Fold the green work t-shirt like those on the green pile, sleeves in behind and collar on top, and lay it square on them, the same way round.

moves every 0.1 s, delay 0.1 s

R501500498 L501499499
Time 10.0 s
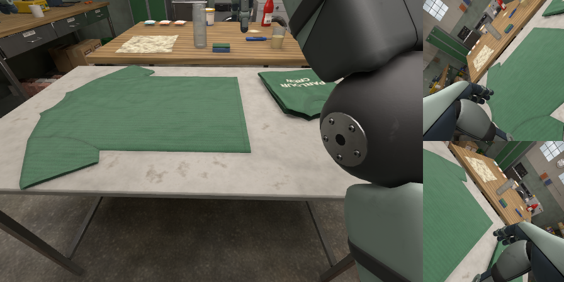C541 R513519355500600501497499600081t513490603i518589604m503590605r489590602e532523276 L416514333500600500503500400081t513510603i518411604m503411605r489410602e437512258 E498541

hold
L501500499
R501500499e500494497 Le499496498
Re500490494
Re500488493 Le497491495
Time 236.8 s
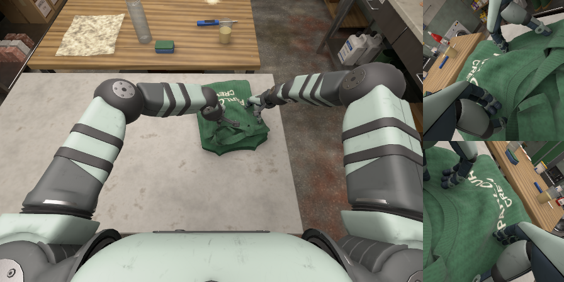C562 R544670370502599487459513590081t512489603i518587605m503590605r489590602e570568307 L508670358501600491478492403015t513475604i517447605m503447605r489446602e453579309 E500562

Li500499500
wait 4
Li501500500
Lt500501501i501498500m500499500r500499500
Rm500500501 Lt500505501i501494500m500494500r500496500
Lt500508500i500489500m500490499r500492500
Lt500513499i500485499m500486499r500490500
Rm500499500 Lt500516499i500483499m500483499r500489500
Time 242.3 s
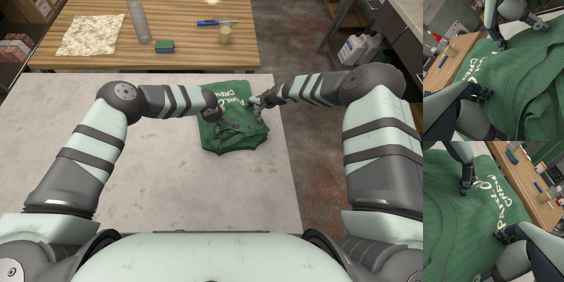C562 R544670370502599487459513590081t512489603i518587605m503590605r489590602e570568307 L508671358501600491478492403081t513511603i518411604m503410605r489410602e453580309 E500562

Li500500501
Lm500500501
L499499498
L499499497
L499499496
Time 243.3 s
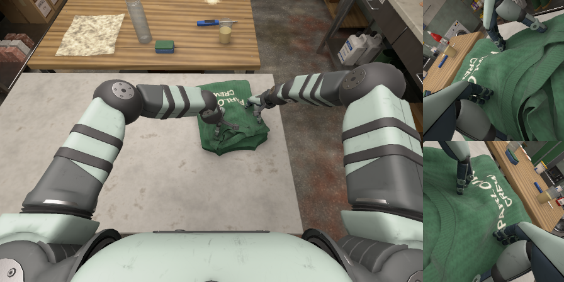C562 R544670370502599487459513590081t512489603i518587605m503590605r489590602e570568307 L507671356501600491478492403081t513511603i518411604m503410605r489410602e452579309 E500562

L499499496m500501500
L499499495
L499499495
L498500496
L498500496
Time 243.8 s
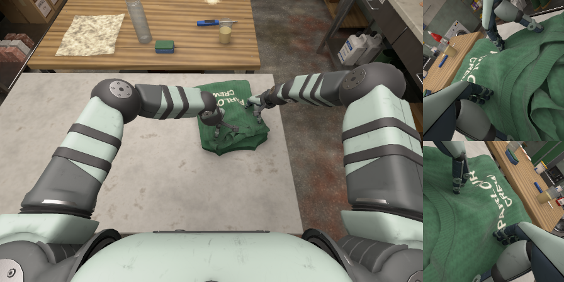C562 R544670370502599487459513590081t512489603i518587605m503590605r489590602e570568307 L507671355501600491478492403081t513511603i518411604m503410605r489410602e451578309 E500562

L499499496m501501500
L499499496
L498499496
Rm500499499 L498499496
L499499496
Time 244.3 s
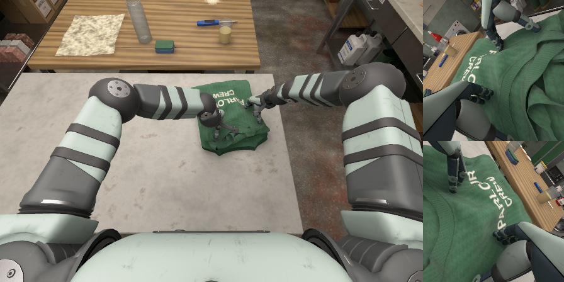C562 R544670370502599487459513590081t512489603i518587605m503590605r489590602e570568307 L506671353501600491478492403081t513511603i518411604m504411605r489410602e450578310 E500562

L499499496
L498499496m499500500
Rm500500501 L498499496
L499499496
L499499496
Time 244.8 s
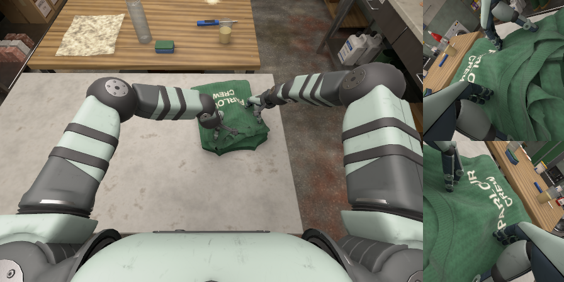C562 R544670370502599487459513590081t512489603i518587605m503590605r489590602e570568307 L506671352501600491478491403081t513511603i518411604m503411605r489410602e450578310 E500562

L499499496
L498499496
L498499496
L499499495
L499499495
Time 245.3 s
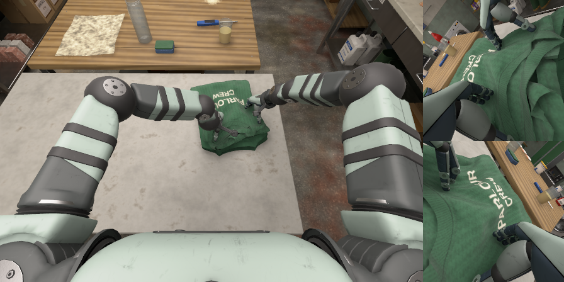C562 R544670370502599487459513590081t512489603i518587605m503589605r489590602e570568307 L506671350501600491478492403081t513511603i518411604m503410605r489410602e449577310 E500562

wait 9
Rm500501500
hold
hold
hold
hold
hold
hold
hold
R499495499 L499495498
R499490499m500499500 L499490498
R500487499 L499486499501500500500
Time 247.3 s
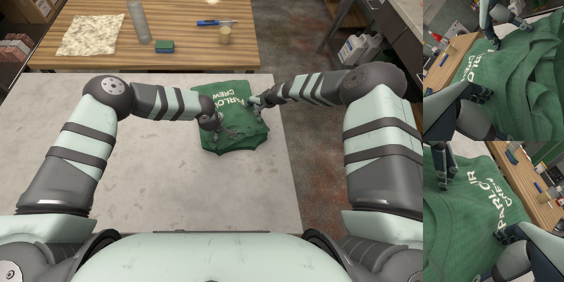C562 R544669370502599487459513590081t512489603i518587605m503590605r489590602e570567307 L506669349501600491478491403081t513511603i518411604m503411605r489410602e449577310 E500562

R500485499 L499486499
R499485498 L499485499
R499484499 L499485499
R499484499 L499485499
R500485499 L499485499
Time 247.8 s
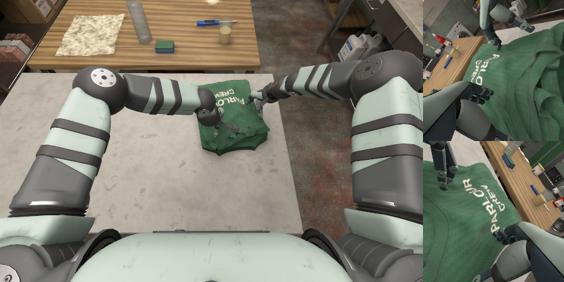C562 R544662370502599487459513590081t512489603i518588605m503589605r489590602e571561306 L505663349501600492478492403081t513511603i518411604m503411605r489410602e447571310 E500562

R500487499 L499487499
R500489498 L499489499
R500492499501499500500 L498493499500502499500
R500494499 L495494501500505499500
R501495499501498500500 L488495504501506500500e485500500
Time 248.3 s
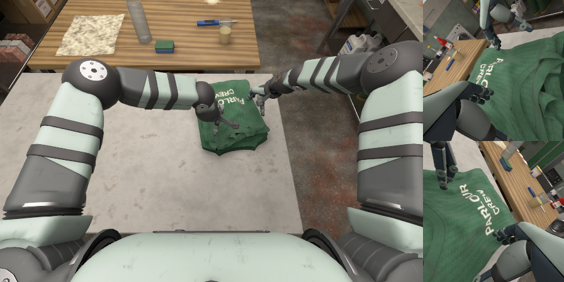C562 R544656370502599487458512590081t512489603i518588605m503589605r489590602e571556305 L505656349502600492476492403081t513511603i518411604m503411605r489410602e446567310 E500562

R502496499501498500500 L482496506501506500500
R503496499502498500500 L477497508500506500500
R504495499502498501500 L472496511501506500500
R506496499502498501500 L467496513501507500500
R508496499501498500500 L464496513500507499500
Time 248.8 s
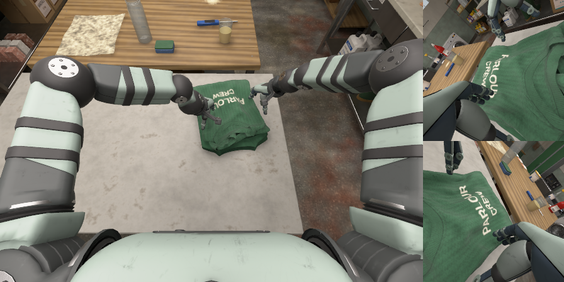C562 R546654370501600490455509589081t512489603i518588605m503589605r489590602e574555304 L494654355500600493465494407081t513511603i518411604m503411605r489410602e435565309 E500562

R509496499501498500500 L462497514500506499500
R510496499502498500500 L460498515501506500500
R512497499502497501500 L461498514501507500500
R513497499 L463498512501507500500e477505492
R514497500501498500500 L465498511501506500500
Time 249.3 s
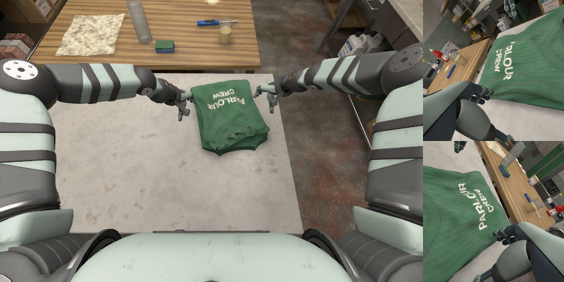C562 R552652370501600493451507587081t512489603i518588605m503589605r489590602e578554302 L473653363500600494453495412081t513511603i518411604m503411605r489410602e420563305 E500562

R514497500502498500500 L468499510501506499500
R514498500502498500500 L471501508501506500500
R516498500501498501500 L473502506501505500500
R517498500501498501500 L475504505501505500500
R517498499502498500500 L476506505501505500500
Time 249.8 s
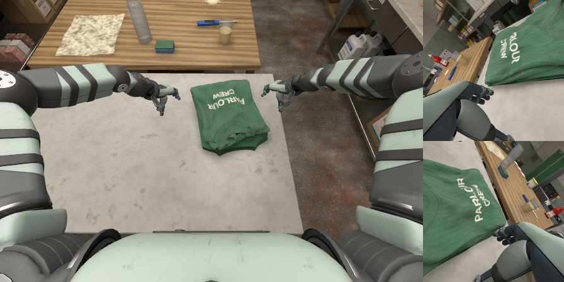C562 R560651371501600495447504585081t512489603i518588605m503589605r489590602e582555301 L457654368500600496444497417081t513511603i518411604m503411605r489410602e411565301 E500562

R516498500502498500500 L477507505501505500500
R516498500501498500500 L477508504501505500500
R516499499501498500500 L479510503501505500500
R515499500 L481510503501504499500
R515499500501499501500 L482509503501503499500
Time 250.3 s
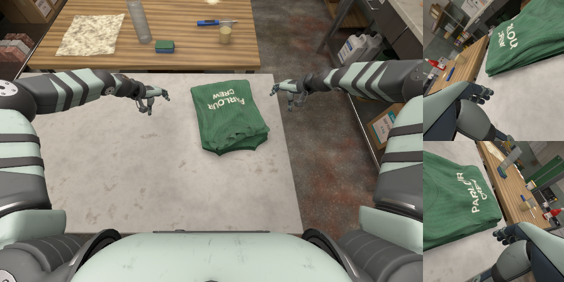C562 R569651372501600498444502583081t512489603i518588605m503589605r489590602e587556299 L445659371500600498436498423081t513511603i518411604m503411605r489410602e408569299 E500562

R515499499501498501500 L482510502501504500500
R514499499 L484509502501504500500
R512499500501499500500 L486508501501503500500
R511499500501499500500 L486507501501502500500
R510499499501499500500 L488507500501502500500
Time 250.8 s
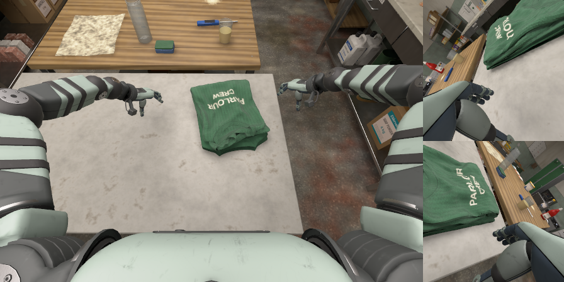C562 R576651372500600499442501582081t512489603i518588605m503589605r489590602e590559298 L436664373500600499431500427081t513511603i518411604m503411605r489410602e407574299 E500562

R506499499 L493504500
hold
hold
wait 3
L501498499
hold
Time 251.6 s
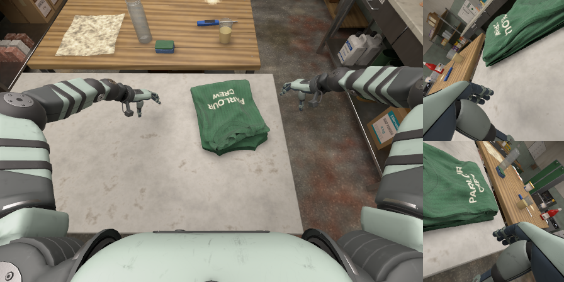C562 R579651372500600500442500581081t512489603i518588605m503589605r489590602e591560297 L434666373500600500430500428081t513511603i518411604m503411605r489410602e407576299 E500562

hold
hold
R496499498t500503501i500497501m500497500r500496500 L504497497500499500500t500491501i500503501m500504500r500503500
R493499498500501500500t500507501i500493500m500493500r500493500 L509494496500498500500t500488501i500507501m500507500r500507500
R491499498500502500500t500510501i500490500m500490500r500490500 L512493496500497500500t500486501i500510501m500510500r500510500
R490498498499502500500t500511501i500490500m500489500r500490500 L514492496500496500500t500488500i500510500m500511500r500511500
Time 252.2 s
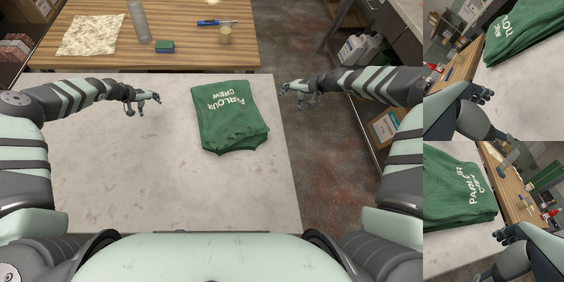C562 R577651372500600500442500582081t512492604i518584606m503586605r489586602e591559297 L436665373500600500431500427076t513504604i517415606m503414605r489414602e407575299 E500562

R489498498t500511500i500491500m500489500r500489500 L514492496499495500500t500488500m500511500r500511500
R489499498500502500500t500511500i500490500m500489500r500489500 L515492496499495500500t500488500i500505499m500511500r500511500
R489500498500502500500t500511500i500489500m500489500r500489500 L517492495499495500500t500488500i500507499m500511500r500511500e503496502
R488500497499502500500t500511500i500489500m500489500r500489500 L518492495500495501500t500488500i500509500m500511500r500511500e504497502
R487500497499502500500t500510500i500489500m500489500r500489500 L517492495500495501500t500490500i500511500m500511500r500511500
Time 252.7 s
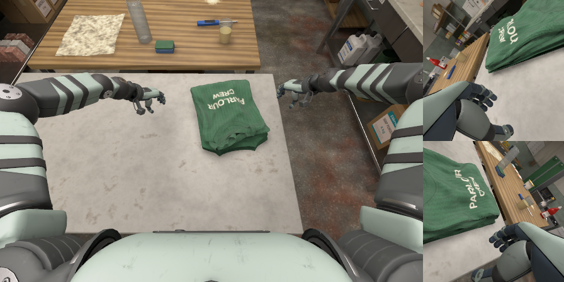C562 R572651372500600499445501584047t512509605i518568606m503569605r489570602e589557298 L444661371500600498438499422043t513486604i517428605m503431605r489431602e407571299 E500562

R486500497499502500500t500510500i500494500m500489500r500489500 L519492494499494500500t500498500i500511500m500511500r500511500
R486499497499503500500t500509500i500494500m500495500r500495500e495500502 L520492494499494500500t500498500i500511500m500505500r500505500
R487499497t500504500i500496500m500496500r500495500 L521493493499494500500t500498500i500505500m500504500r500504500
R486500497500502500500i500499500m500499500 L522492493500494500500t500499500i500503500m500501500
R485500497499503499500t501509498i500494499m500496499 L522493493500493500500t501491498i500505499m500504499
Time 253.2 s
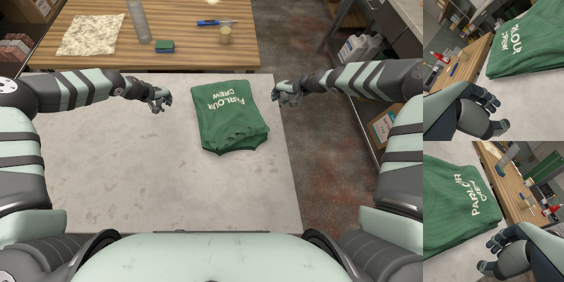C562 R564651371500600497449503586022t512522605i518556606m503557605r489557602e586555299 L454657369500600497447497415022t513478604i517443605m503444605r489443602e410567300 E500562

R485500497499503499500t500501500i500499500m500499500 L522495492499493500500t499500500i500502500m500501500
R485500497499503500500t500505499i500496499m500498500 L523495492499493500500t500495498i500504499m500502499
R485501497499503500500t500498500i500502500m500501500 L524496492499493500500t499503501i500499500m500499500
R485501497499503500500 L524497492499493501500
R485501496500503500500 L525499491499493501500
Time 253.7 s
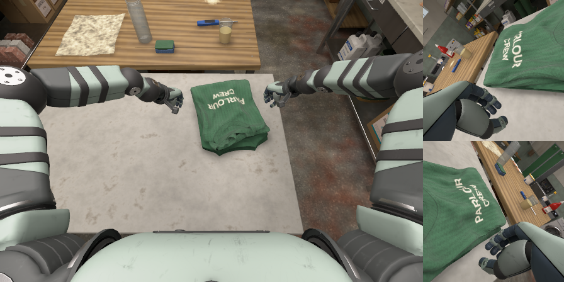C562 R557652370500600495453504588014t513526604i518552605m504554605r489555602e582554301 L466654366500600496457496410014t513473603i517447605m503446605r489445602e415565303 E500562

R484501495500504500500 L527499490499493500500
R483501495499504499500 L528501488499494500500e520507508
R483502495499504499500 L529501488499494500500e522508508
R483503494499504499500 L530502487499494500500
R483505493499503499500 L531502487500494500500
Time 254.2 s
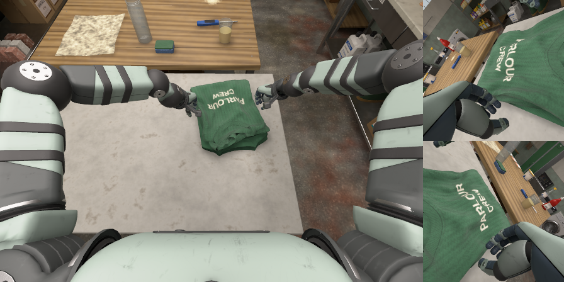C562 R548653368501600494460506591018t513525604i518555605m503555605r489555602e577553303 L481655360500600494470494405018t512476605i517445605m503445605r489445602e425566307 E500562

R485505494499503500500 L528502488500494500500
R486505494500504500500 L526503488499495500500
R489505495500504499500 L521504490499495500500
R490506495499504499500 L516504492499494500500
R493506497499503499500 L509503495500495500500
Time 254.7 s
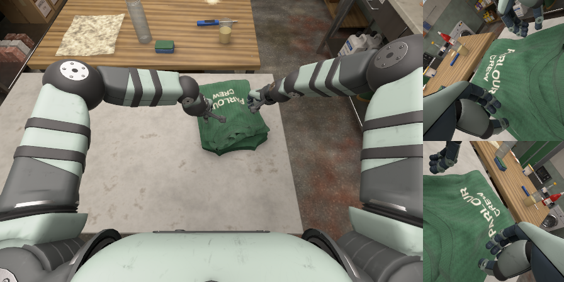C562 R540656366501600492466507594018t513525604i518555605m503555605r489555602e571553304 L496657354501600492481493402018t512476605i517445605m503445605r489445602e439568310 E500562

R496506498500503500500 L505504496500496500500
R498507498 L502506498
R499508498 L500507499
R500508499 L499508499
R500508499 L499508499
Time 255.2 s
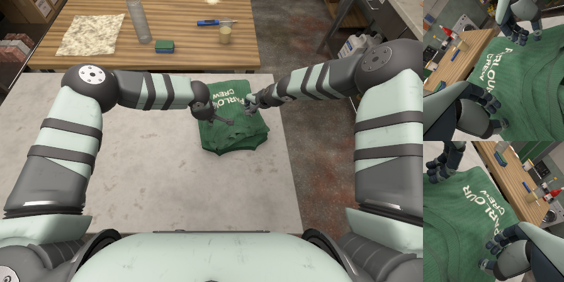C562 R538660365501600492470508595018t513525604i518555605m503555605r489555602e569556306 L499660353501600492487492401018t512476605i517445605m503445605r489445602e444570310 E500562

R500508499 L499509499
R500509499 L499510498
R499509499 L500510498
R499509499 L500510499
R500508499 L499510499
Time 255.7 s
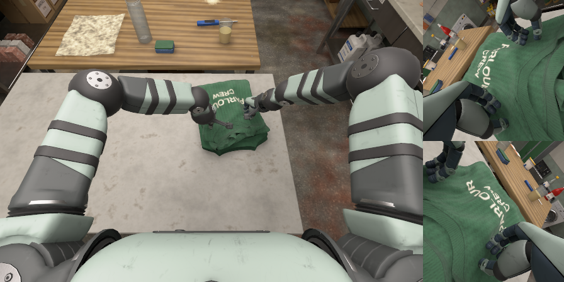C562 R538666365501600492470508595018t513525604i518555605m503555605r489555602e568560307 L499665353501600492487492401018t512476605i517445605m503445605r489445602e445574310 E500562

R500508498 L499509499
R500507499 L499508499
R499506499i500499500r500499500 L499507499
Rt500506499i500496499m500499500r500496500 L500504499
Rt501512497i500493498m500497499r500495500
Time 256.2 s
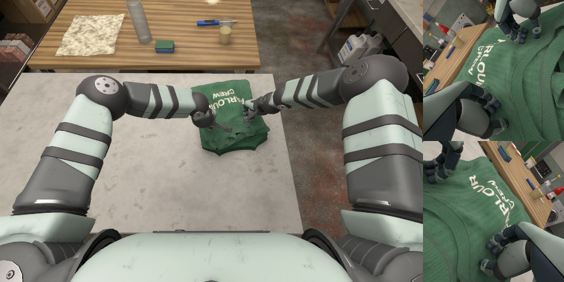C562 R538670365501600492470508595018t513524604i518555605m503555605r489554602e567564308 L499670353501600492487492401018t512476605i517445605m503445605r489445602e446577310 E500562

Rt501513496i500493498m500496499
Rt501508498
Rt500501500i500499500m500499500r500498500
Rt499496502i500502501
Rt499494502r500498500
R500500497t499494502i500502501m500500501 L499500498
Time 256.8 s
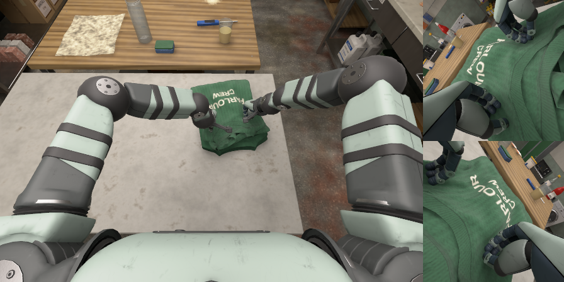C562 R538670365501600492470508595002t513535602i518548604m504551604r489549603e567564308 L499671353501600492487492401018t512476605i517445605m503445605r489445602e446577310 E500562

R500500496 L499500497
R501499495t500497501r500499500 L499500496
R501499494 L500499495
R501500493r500499500 L500499495
R501500493 L500500494
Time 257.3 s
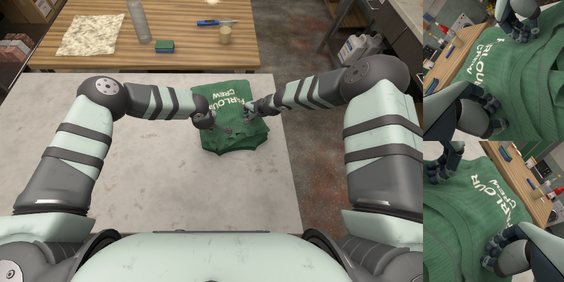C562 R538670364501600492470508595008t513530604i518550605m503552605r489547603e568564307 L499671352501600492487492401018t512476605i517445605m503445605r489445602e446577310 E500562

R501500493 L499500494
R500500493t500498500i500501500 L499500495t501500500
R500500494 L499500496e497504500
R500499495 L500500496
Rt500499501
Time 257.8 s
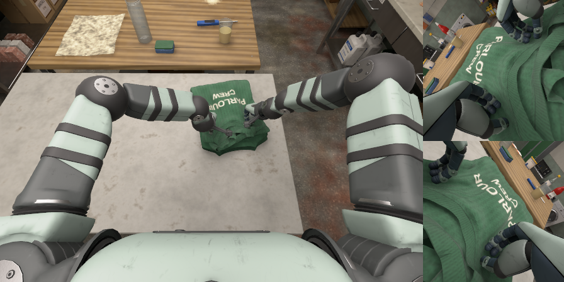C562 R539671361501600492470508595010t513529604i518551605m503552605r489547603e569563307 L499671350502600492487492401018t513476605i517445605m503445605r489445602e445577310 E500562

hold
hold
Li501501501m500501501
hold
hold
hold
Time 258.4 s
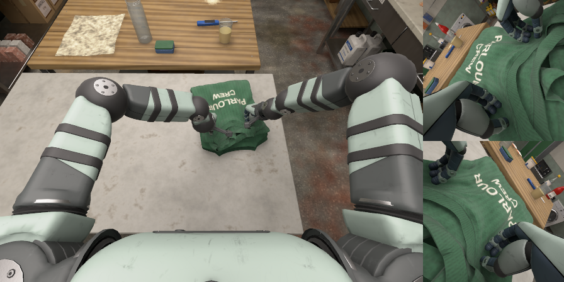C562 R539671360501600492470508595010t513529604i518551605m503552605r489547603e569563307 L499671350501600492487492401017t513476605i518446606m503446606r489445602e445578310 E500562

L499500498
Li499500499
Lm500500499
hold
Lt499500500
hold
hold
Lm501500500
hold
hold
hold
Li501500500
Lm499500500
hold
Li500501500
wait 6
Li499500500
hold
hold
hold
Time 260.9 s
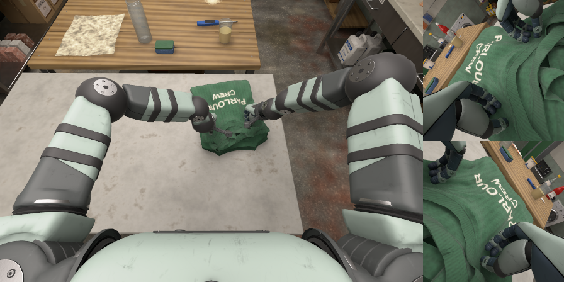C562 R539671360501600492470508595010t513529604i518551605m503552605r489547603e569563307 L499671349501600492487492401017t512475604i518446606m503446605r489445602e445578310 E500562

hold
hold
hold
hold
hold
Li501500501
hold
hold
hold
hold
Li500500499
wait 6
Li499500500
hold
hold
hold
R500501498 L499500499
R500502498 L499501499
R500502498 L499501498
R500502498 L499501498i501500500
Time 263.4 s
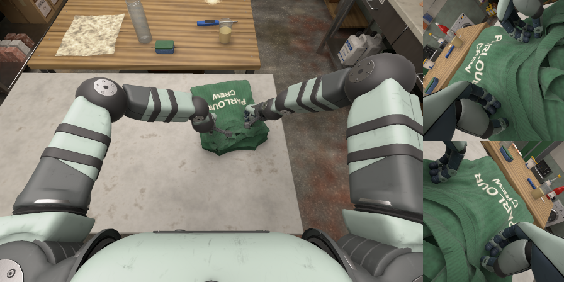C562 R539671360501600492470508595010t513529604i518551605m503552605r489547603e569563307 L499672349502600492487492401017t512475604i517445605m503446605r489445602e444578310 E500562

R500502498e500506501 L499501498
R500502497e502505500 L500501497t501501500
R500502495e502504500 L500501496
R501502494 L500501496
R501501493 L499501495
